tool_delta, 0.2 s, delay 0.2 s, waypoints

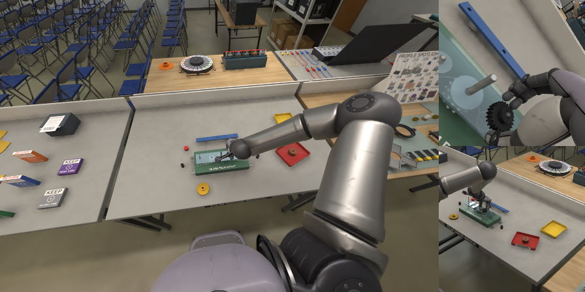R 51 579 363, 1 100 0, -14 0 99, 38, tips 12 14 104, 20 65 105, 5 65 105, -8 34 52. Base. Head -8 55. Camera 1450, 0 82 57, 100 0 0

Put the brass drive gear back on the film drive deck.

R499501493501501500510t501492500i500508500m500508500r500499503 B500500500 E505495
